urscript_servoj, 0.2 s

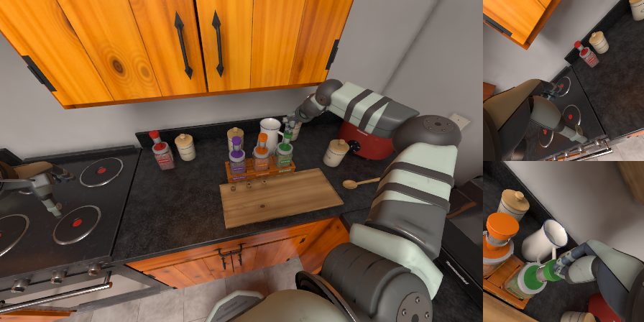R joints 133 62 47 82 57 3 -52, 560 -468 235, 3 0 -100, 94 -33 2, 0, tips 12 37 104, 19 41 105, 6 40 104, -8 34 52. L joints 169 35 30 118 47 -16 -19, 466 234 351, 0 0 -100, -100 0 0, 81, tips 13 10 103, 18 -89 104, 3 -89 105, -11 -90 102. Torso joints 826. Base. Camera 117 -30 670, 62 -30 -73, -43 -90 0
servoj([2.3126, 1.0803, 0.8190, 1.4336, 0.9900, 0.0508, -0.9156]) # right
rq_move(255) # right
set_thumb([0.012, 0.037, 0.104]) # right
set_index([0.019, 0.041, 0.105]) # right
set_middle([0.006, 0.040, 0.104]) # right
set_ring([-0.008, 0.034, 0.052]) # right
servoj([2.9541, 0.6093, 0.5318, 2.0672, 0.8268, -0.2783, -0.3235]) # left
rq_move(0) # left
set_thumb([0.013, 0.010, 0.103]) # left
set_index([0.018, -0.089, 0.104]) # left
set_middle([0.003, -0.089, 0.105]) # left
set_ring([-0.011, -0.090, 0.102]) # left
set_torso([0.826])
set_base([0.000, 0.000, 0.0000])

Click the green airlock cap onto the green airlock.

servoj([2.2774, 1.0786, 0.8065, 1.4245, 0.9663, 0.0504, -0.9171]) # right
set_thumb([0.015, 0.055, 0.096]) # right
set_index([0.017, 0.032, 0.101]) # right
set_middle([0.004, 0.032, 0.100]) # right
set_ring([-0.008, 0.034, 0.050]) # right
servoj([2.9437, 0.5973, 0.5366, 2.0517, 0.8249, -0.2852, -0.3234]) # left
set_torso([0.824])
set_base([0.000, 0.000, 0.0005])
